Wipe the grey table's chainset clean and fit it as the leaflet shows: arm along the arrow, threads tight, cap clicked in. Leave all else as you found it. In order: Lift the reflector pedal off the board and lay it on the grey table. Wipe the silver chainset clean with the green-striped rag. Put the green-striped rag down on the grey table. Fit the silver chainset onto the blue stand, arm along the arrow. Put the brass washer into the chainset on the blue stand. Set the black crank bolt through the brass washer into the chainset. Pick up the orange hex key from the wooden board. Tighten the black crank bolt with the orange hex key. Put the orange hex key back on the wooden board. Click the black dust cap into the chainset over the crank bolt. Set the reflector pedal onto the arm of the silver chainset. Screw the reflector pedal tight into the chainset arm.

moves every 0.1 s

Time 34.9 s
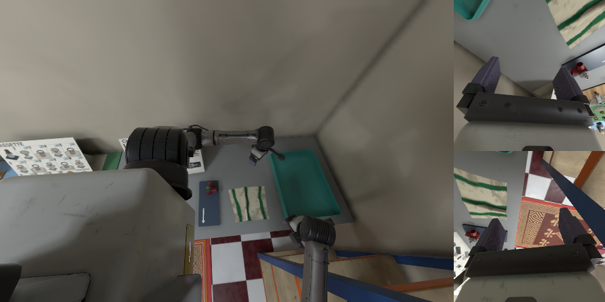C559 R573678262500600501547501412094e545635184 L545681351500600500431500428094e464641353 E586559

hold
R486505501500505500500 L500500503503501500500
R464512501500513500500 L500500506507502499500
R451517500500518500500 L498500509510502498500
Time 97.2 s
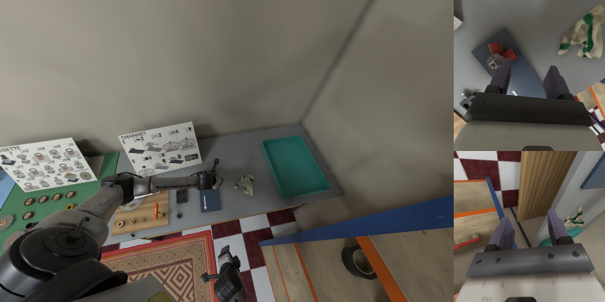C557 R507718249505588547449462577060e557660166 L486706339522587544585504448060e402637299 E535557

L447492502503498505500
L451493502503499505500
L470496501
L491499500
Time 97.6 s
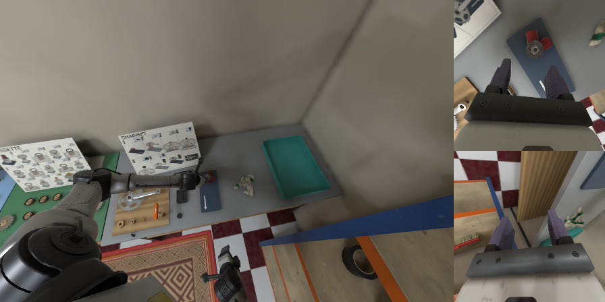C557 R507718249505588547449462577060e557660166 L467703339516587547586512450060e388627299 E535557

hold
hold
L481503497498487497500e490500490
L462505494496474493500e479496483
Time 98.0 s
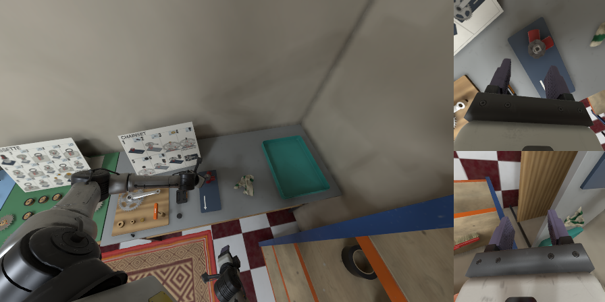C557 R507718249505588547449462577060e557660166 L464704339514587547590509457060e386628297 E535557

L454507492496470492500e476493482
L455506493497470493500
R501500501 L456506493498470493500
L456506493498470492500
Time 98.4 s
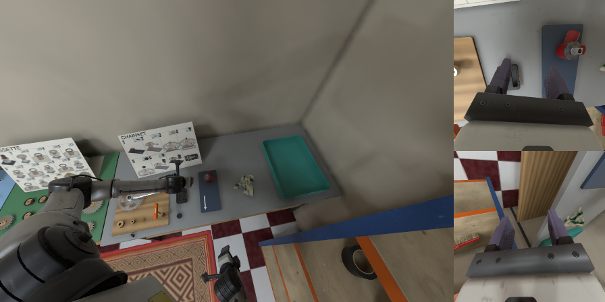C557 R507718249505588547449462577060e557660166 L444706335502589546600497501060e377624290 E535557

L456506493499470492500
L456506493500470493500
L456506492501470493500
L455506492501470492500e484492481
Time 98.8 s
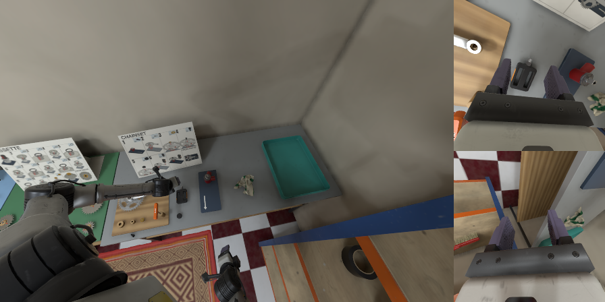C557 R507718249505588547449462577060e557660166 L424709332492589545588485545060e369619283 E535557

L456506493501470492500e486493481
L457506493500471493500e488493483
L458506492498471494500
L459506491496471495500
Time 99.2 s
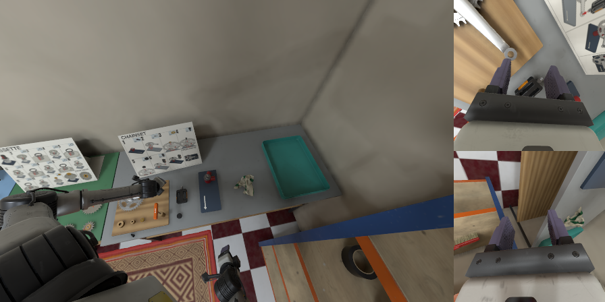C557 R507718249505588547449462577060e557660166 L405712329483591539557477579060e363616275 E535557

L460506491494471496500
L462505491492471497500
L462505491490472498500
L462505491489472500500
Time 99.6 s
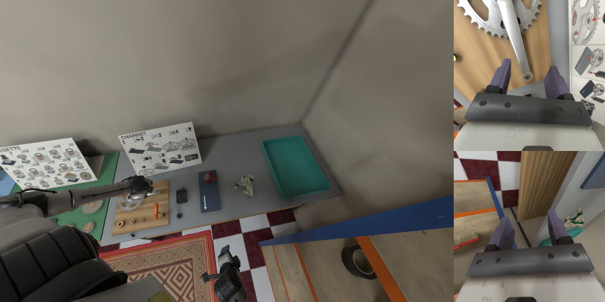C557 R507718249505588547449462577060e557660166 L388714324475595518516485598060e360612274 E535557

L463505491489472502500
L467504491489473503500
L480503494493484502500
L494501497498495501500
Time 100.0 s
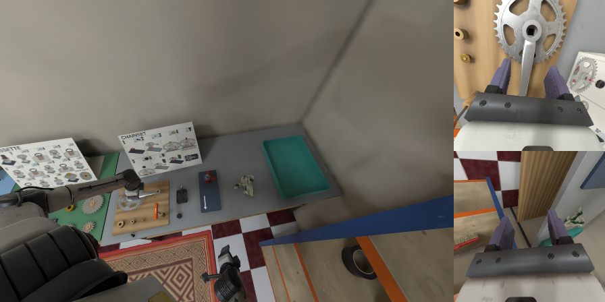C557 R507718249505588547449462577060e557660166 L375716321470595495481499598060e361612275 E535557

L500500499
hold
hold
hold
L497521500499500499500
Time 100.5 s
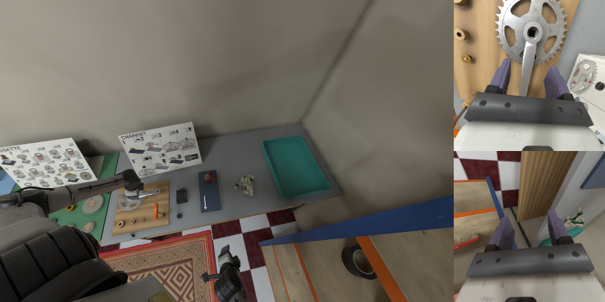C557 R507718249505588547449462577060e557660166 L374717321470595494480500598060e361612275 E535557

L494539500498499498500
L497536498
L498523499
L498511500
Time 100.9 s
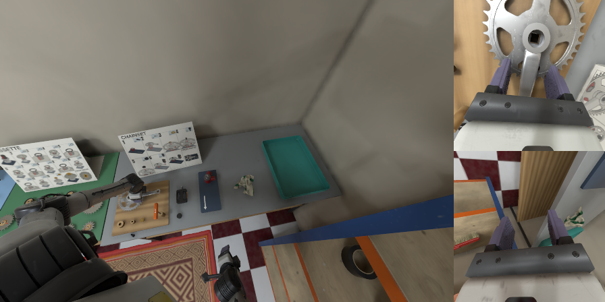C557 R507718249505588547449462577060e557660166 L372730320472596492479502598060e368624274 E535557

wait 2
L500500500500500500460
L500500500500500500460
L500500500500500500460
hold
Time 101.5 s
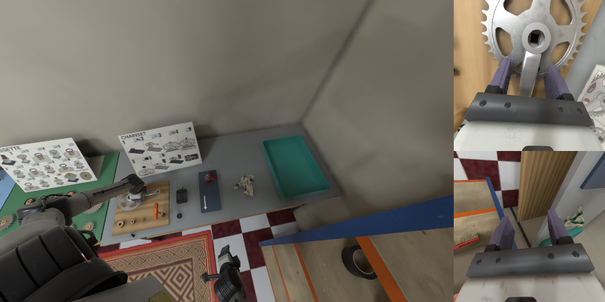C557 R507718249505588547449462577060e557660166 L372731320471596492479502598059e368625273 E535557

L500500500500500500460
L500500500500500500460
L500500500500500500463
hold
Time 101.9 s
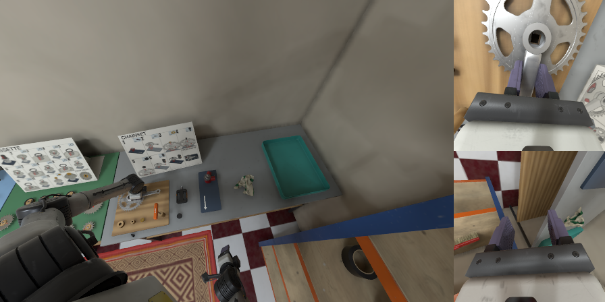C557 R507718249505588547449462577060e557660166 L372731320471596492479502598026e368625273 E535557

hold
hold
L500498500
L500491500
L499481501
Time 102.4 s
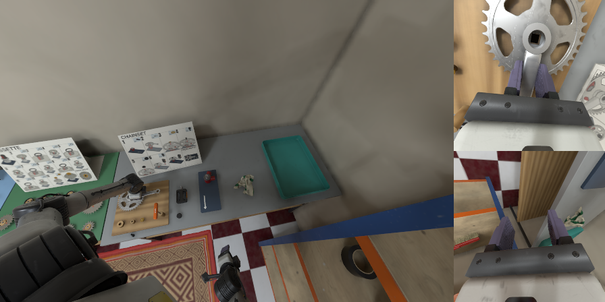C557 R507718249505588547449462577060e557660166 L372728320472596492479502598025e367623274 E535557

L498467502e482473501
L499458501
L500470500
hold
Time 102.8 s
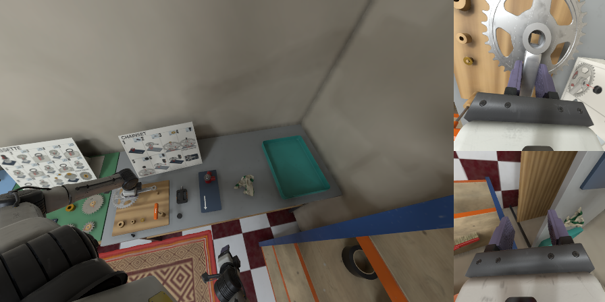C557 R507718249505588547449461577060e557660166 L372715320472596493479501598025e360611275 E535557

hold
hold
hold
hold
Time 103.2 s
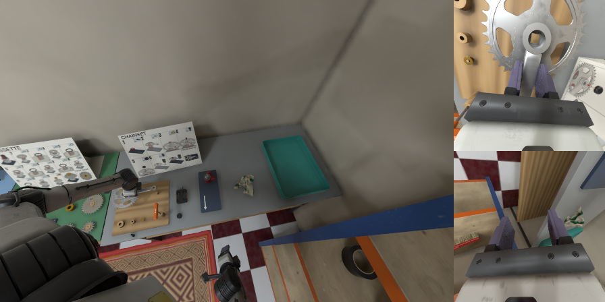C557 R507718249505588547449462577060e557660166 L372716320472596492479502598025e360611275 E535557

L500499501
hold
hold
L500498501
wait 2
L521490505509511499500
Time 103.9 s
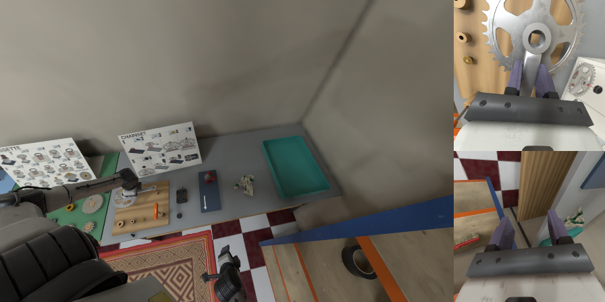C557 R507718249505588547449462577060e557660166 L373715321471596495481500598025e360611275 E535557

L543481510518522498500
L553477511520526498500
L554479511519526500500e499505490
L555484510514526501500e505514494
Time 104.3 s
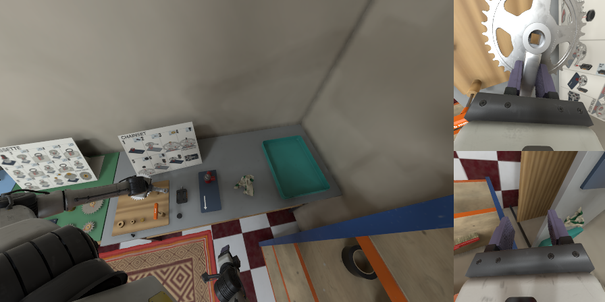C557 R507718249505588547449462577060e557660166 L396706326478592532520472594025e358609272 E535557

L558489509509526501500
L560493509505526502500
L561497508502526503500
L562499508500527503500
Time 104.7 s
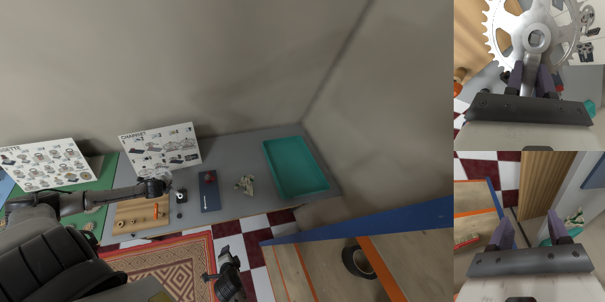C557 R507718249505588547449462577060e557660166 L423704329491589544556468576025e365618276 E535557

L563499508500527502500
L562499507499526503500
L561500506498526506500
L561502506495525509500
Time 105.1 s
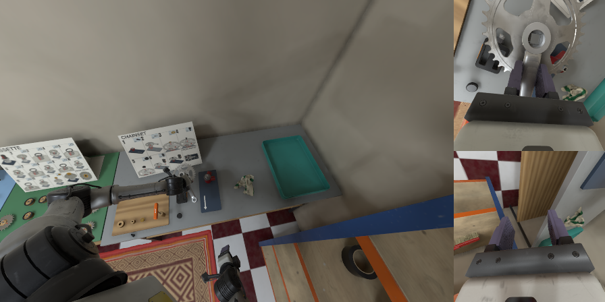C557 R507718249505588547449462577060e557660166 L450705333502590543584476548025e377629284 E535557

L559503506493524512500
L551502505493521512500
L541502503493517511500
L528502502494512509500
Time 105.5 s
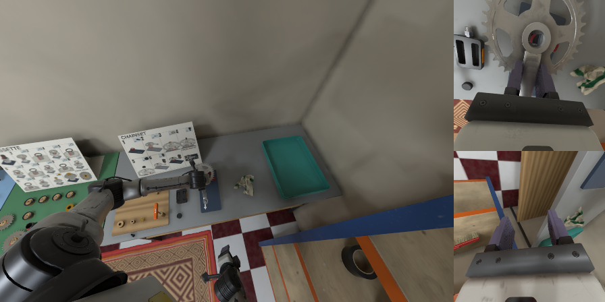C557 R507718249505588547449462577060e557660166 L471707334497595532597496523025e397637294 E535557

L519501502496507506500
L510500501498504503500
L506499500499503501500
L502499500
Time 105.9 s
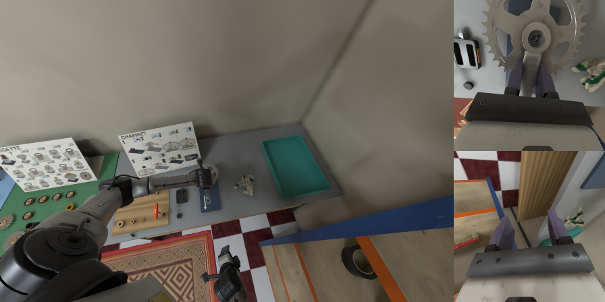C557 R507718249505588547449462577060e557660166 L475707335495595529599501516025e403639297 E535557

hold
hold
L500504500
L500509500501500501500
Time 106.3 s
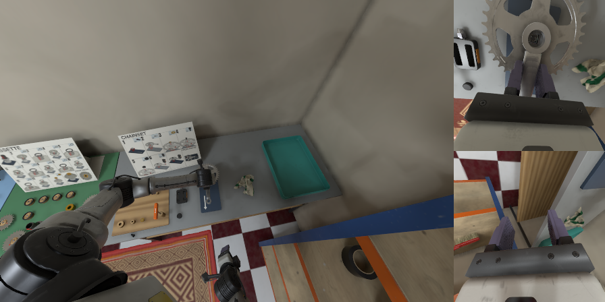C557 R507718249505588547449462577060e557660166 L475708335495595529599501516025e404640297 E535557

L500510500
L500507500
L500505500
L500506500
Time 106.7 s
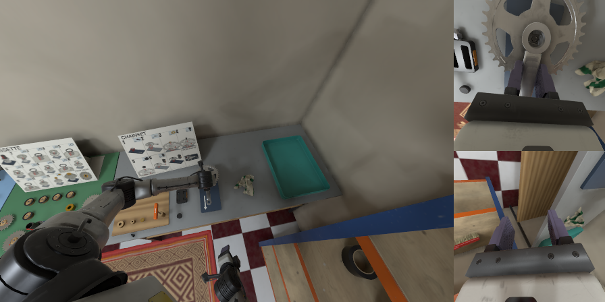C557 R507718249505588547449462577060e557660166 L475713335494595530599501516025e405641296 E535557

L500506500
L500505500e502504496
hold
L500500500
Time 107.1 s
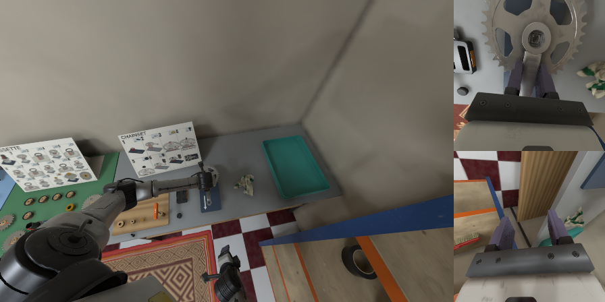C557 R507718249505588547449462577060e557660166 L475715335494595530599501516025e406642295 E535557

hold
hold
L500501501500500500535
hold
hold
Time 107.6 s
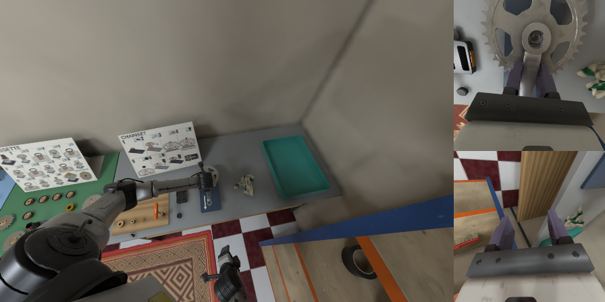C557 R507718249505588547449462577060e557660166 L475715335494595530599501516033e406642295 E535557

hold
hold
hold
hold
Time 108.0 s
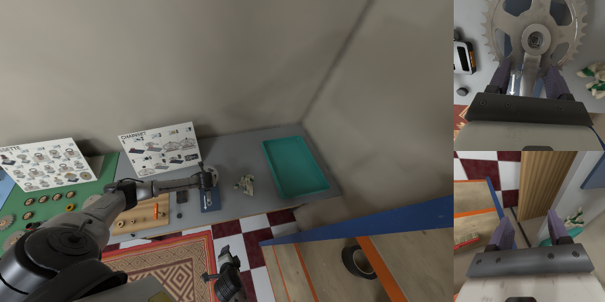C557 R507718249505588547449462577060e557660166 L475715335494595530599501516060e406642295 E535557

hold
L500494499
L500484499
L500475498
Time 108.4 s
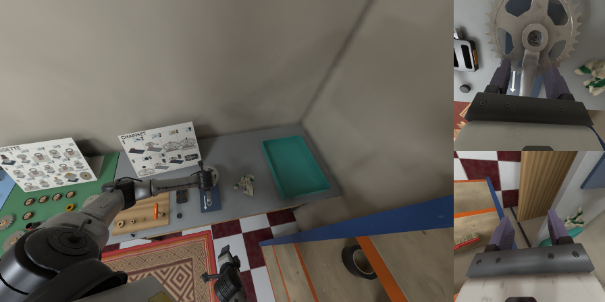C557 R507718249505588547449462577060e557660166 L475710335494595530599501516060e405641295 E535557

L500468497
L501472496
L500487498
L500498499
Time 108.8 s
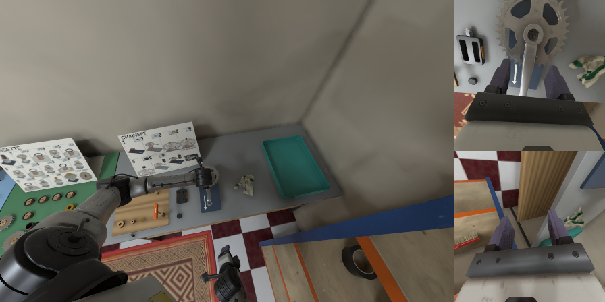C557 R507718249505588547449462577060e557660166 L475701333494595530599501516060e402638297 E535557

hold
hold
hold
L480492491504491492480
L458484481508481485500
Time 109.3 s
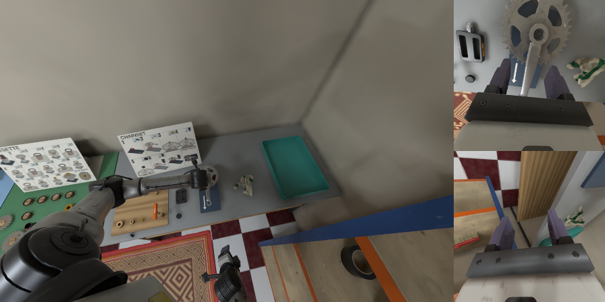C557 R508718249505588547449462577060e557660166 L470699331498594534596492526060e397637296 E535557

R497501499500500501500 L446482477508478484500
L449484477507477485500e445470472
L450488477505476489500e453470473
L447493475502476492500e460468477
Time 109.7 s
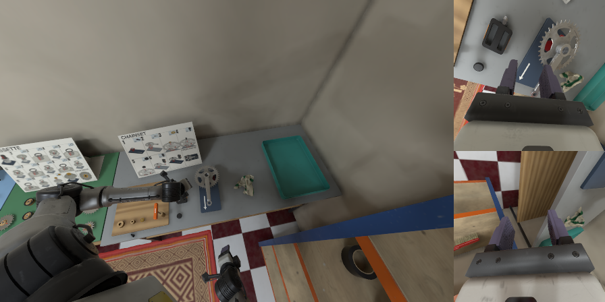C557 R507718249504588547450461577060e557660166 L447693320503590543578472555040e373624284 E535557

L445497476500475495500
L444499477499474498500
L444500479499474499500
L443501480498474499500
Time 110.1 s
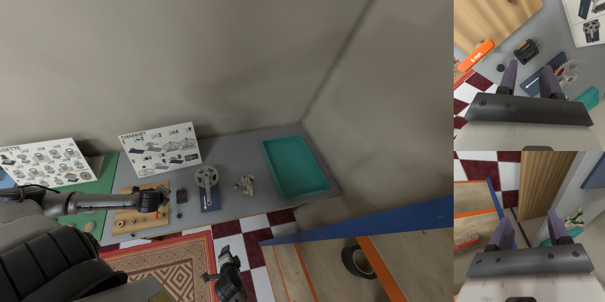C557 R507718249504588547450461577060e557660166 L422692310490591540550469581040e360609277 E535557

L444504481497475499500
L447509481496476498500e485474486
L453519479494478495500e488483482
L459529477492480492500e491491481
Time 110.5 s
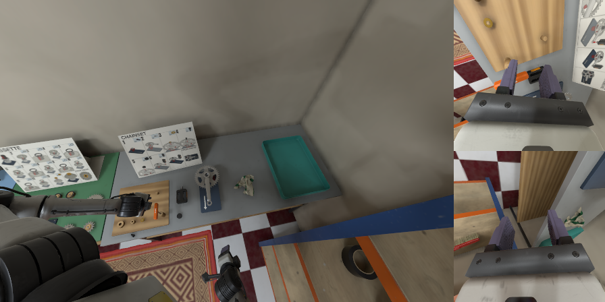C557 R507718249504588547450461577060e557660166 L400699301484595528517475595040e353598271 E535557

L465536476489481489500e495499484
L468541474486482488500
L469543473485482488500
R500499500 L472539476486484490500
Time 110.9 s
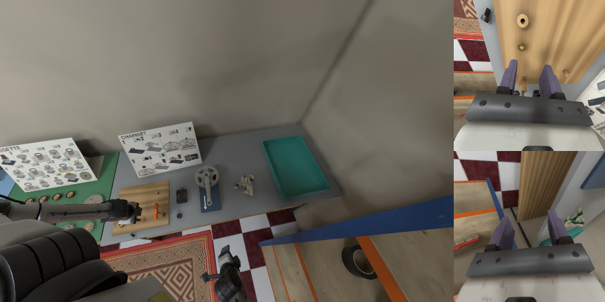C557 R507718249504588547450461577060e557660166 L386717289497600505486495599040e352599267 E535557

L483523486492490494500
L495507496
L500500499499500500500
hold
